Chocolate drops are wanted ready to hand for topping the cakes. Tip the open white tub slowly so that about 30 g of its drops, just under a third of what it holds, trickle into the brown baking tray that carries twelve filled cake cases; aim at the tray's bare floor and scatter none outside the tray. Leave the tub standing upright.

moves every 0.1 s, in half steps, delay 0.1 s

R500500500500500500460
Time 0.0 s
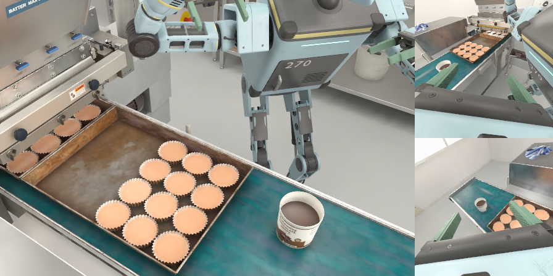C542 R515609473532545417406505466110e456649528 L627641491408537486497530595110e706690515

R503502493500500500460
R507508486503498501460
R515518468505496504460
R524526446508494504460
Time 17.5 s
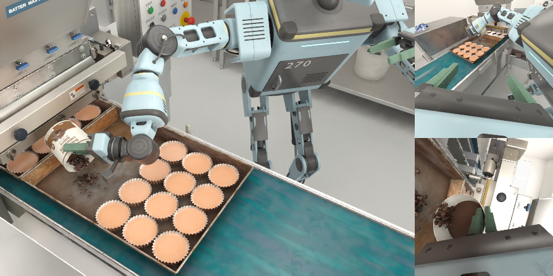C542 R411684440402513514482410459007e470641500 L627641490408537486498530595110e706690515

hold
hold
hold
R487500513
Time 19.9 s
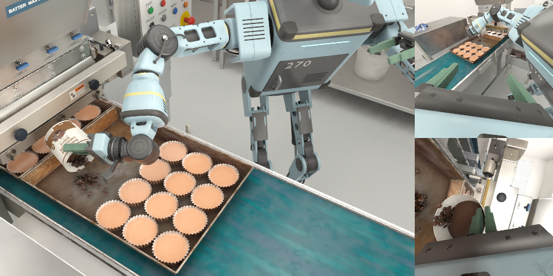C542 R411684440402513514482410460007e471640500 L627641491408537486498530595110e706690515

R498498501493500493500
R498498504487500487500
R494498506482500480500e475506535
R493494507480500477500
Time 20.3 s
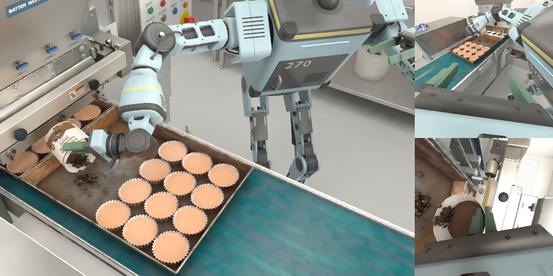C542 R411684440403522513475409466007e469640503 L627641491408537486498530595110e706690515

R493490507477500477500
R494484506476500475500
R495476503476500475500
R497474502476500475500
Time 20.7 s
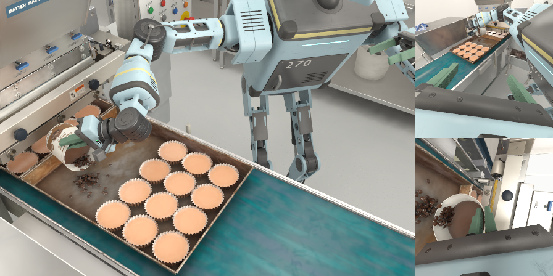C542 R409681442409542508458411482007e463642512 L627641491408537486498530595110e706690515

R498474501476500475500
R500476500476500475500
R503478498476500475500
R505482497476500475500
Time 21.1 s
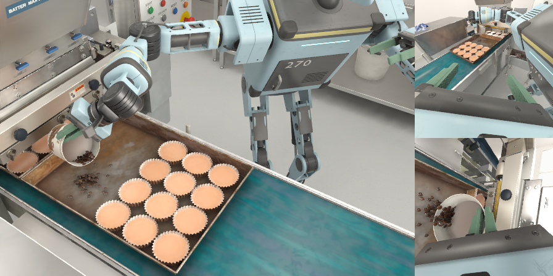C542 R409675442420560498440420498007e459647519 L627641491408537486498530595110e706690515

R508484495476500475500
R514488493476500475500
R521492488476500475500
R529494486476500475500
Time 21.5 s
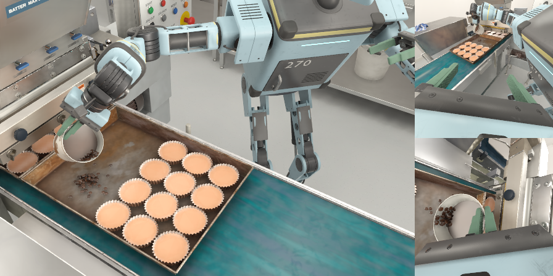C542 R412672441433573486426434511007e458651523 L627641491408537486498530595110e706690515

R535494484476498475500
R544498483478496474500
R551500479478496474500
R560504475478494474500
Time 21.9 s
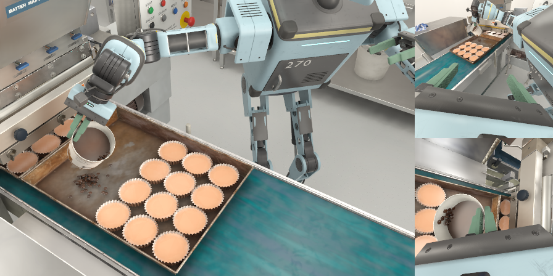C542 R420672437449581471414453520007e457655524 L627641491408537486498530595110e706690515

R570506471476494475500
R580508469478494474500
R586512467478492474500
R591516467479492471500
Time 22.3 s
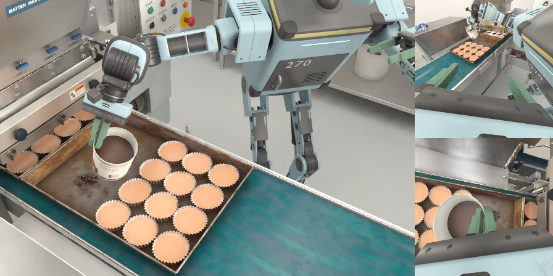C542 R436673430467583455406474522007e457660525 L627641491408537486498530595110e706690515

R594520465480492473500
R597520462481488474500
R600520463485484477500
R601516465488482482500
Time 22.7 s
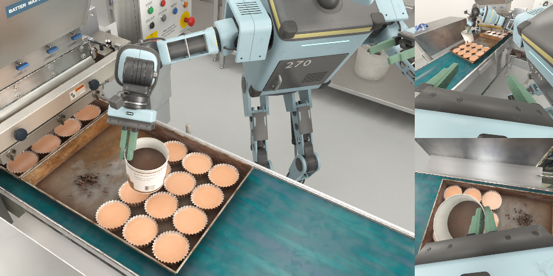C542 R457677423487580441401497517007e457665526 L627641491408537486498530595110e706690515

R601510465492478488500
R601506465497476492500
R598502467499478496500e504402481
R597500470499478498500e518398469
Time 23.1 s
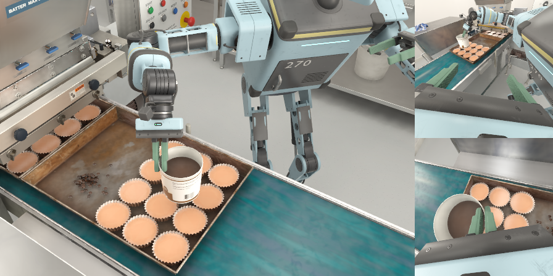C542 R479679415503577437400505501007e458655523 L627641491408537486498530595110e706690515

R601502467500476500500e529404460
R598498467500476500500
R598502467500476500500
R598500467500478500500
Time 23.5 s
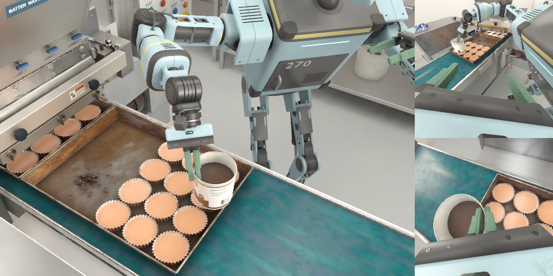C542 R501679408514577438401506484007e463635515 L627641491408537486498530595110e706690515

R598502467500478500500
R598504467498476501500
R598506467498476501500
R598510467500476500500
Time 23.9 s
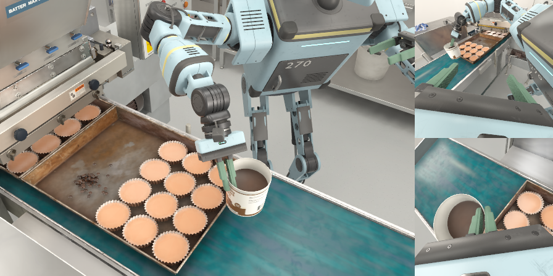C542 R523680401524577441405505468007e474625503 L627641491408537486498530595110e706690515

R598516467500478500500
R594524469500478500500
R590532469499480498500
R581546473499484498500
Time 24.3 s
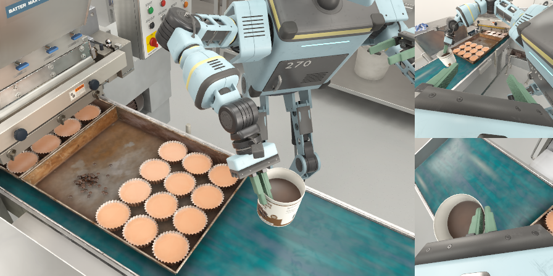C542 R544684394534578447412506453007e486623490 L627641491408537486498530595110e706690515

R567554478498488501500
R543554486
R523550492500498500500e516526480
R508540497
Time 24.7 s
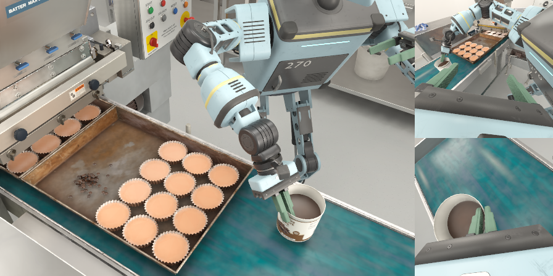C542 R556696390537577449416505447007e497627481 L627641490408537486498530595110e706690515

R502528499
R500518500
R500508500
hold
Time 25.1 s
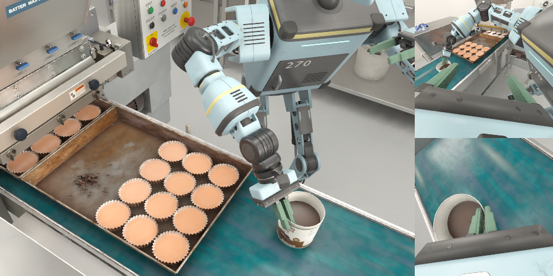C542 R557701390538577449416505446007e498631479 L627641491408537486497530595110e706690515

R500502500
hold
hold
R500502500500500500540
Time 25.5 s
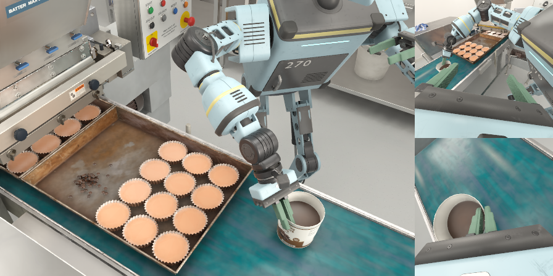C542 R557701390538577449416505446007e498631479 L627641491408537486498530595110e706690515

hold
hold
hold
hold
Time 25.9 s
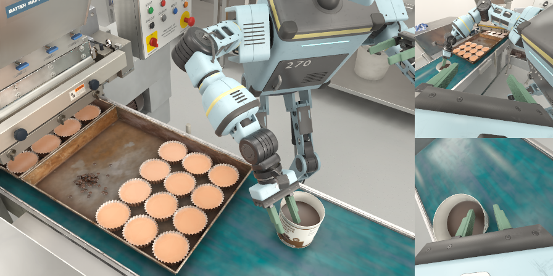C542 R557702390538577449416505446047e498631479 L627641491408537486498530595110e706690515

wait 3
R498496501
R494490506
R488480515
R483466525
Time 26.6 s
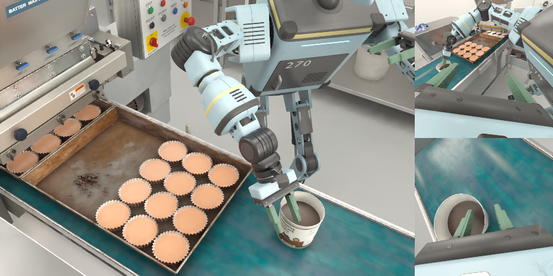C542 R556701390538577449416505446047e497630479 L627641491408537486498530595110e706690515

R479454530
R478450531
R476448533
R476444533
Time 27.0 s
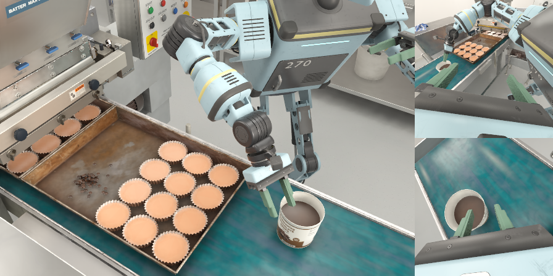C542 R552691396538577448416505446047e490625486 L627641491408537486498530595110e706690515

R478438531
R478434531
R480444525
R489462517
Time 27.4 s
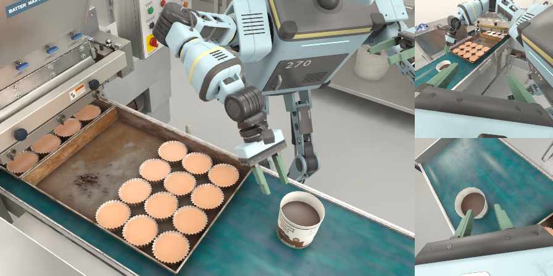C542 R547678404538577448416505447047e483621494 L627641491408537486498530595110e706690515

R496482508
R498494501
hold
R500500500
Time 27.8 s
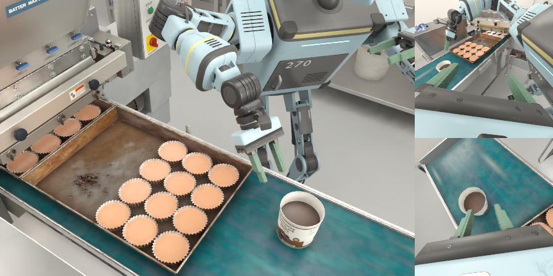C542 R545673406538577449416505447047e481620497 L627641491408537486498530595110e706690515

hold
hold
hold
hold
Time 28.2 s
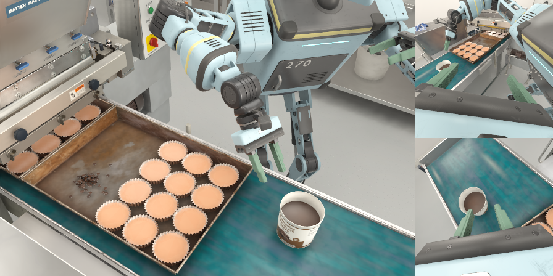C542 R545672406538577449416505446047e481620497 L627641491408537486498530595110e706690515

hold
hold
hold
hold
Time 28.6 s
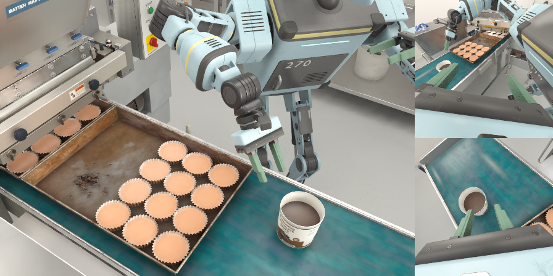C542 R545672406538577449416505446047e481620497 L627641491408537486498530595110e706690515

done
